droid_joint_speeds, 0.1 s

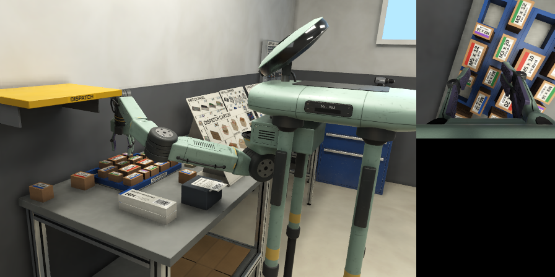R joints -49 102 76 79 78 89 36, 845 40 114, 23 -20 -95, -92 -38 -14, 63. Torso joints 592. Base. Camera -152 1085 553, 46 -85 -26, -87 -49 4

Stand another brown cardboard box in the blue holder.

[-0.41, 0.02, -0.05, 0.58, 0.23, -0.37, -0.84, 0.48, 0.000, 0.000, 0.000, 0.00]
